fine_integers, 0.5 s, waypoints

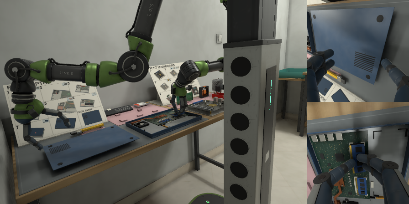R 255 -30 42, 13 -3 -99, -98 18 -13, 8, tips 0 -14 145, 12 7 144, -12 16 148. L 367 556 98, -9 -47 -88, 15 87 -48, 96, tips 0 57 145, 12 -56 146, -12 -55 146. Base. Camera -352 770 343, 68 -69 -24, -73 -68 -9
25467,-3006,4172,-19621,23512,-1636,793,0,-1354,14467,1152,678,14394,-1151,1620,14847,36664,55584,9795,-2590,-29881,7561,9580,0,5733,14526,1151,-5568,14637,-1151,-5546,14637,0,0,0

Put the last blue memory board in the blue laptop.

25779,-3032,3451,-19853,23378,-52,0,0,-607,14158,1151,647,14379,-1151,359,14349,36643,55582,9793,-2592,-29884,7569,9605,0,5774,14531,1151,-5605,14632,-1152,-5615,14634,43,7,-2
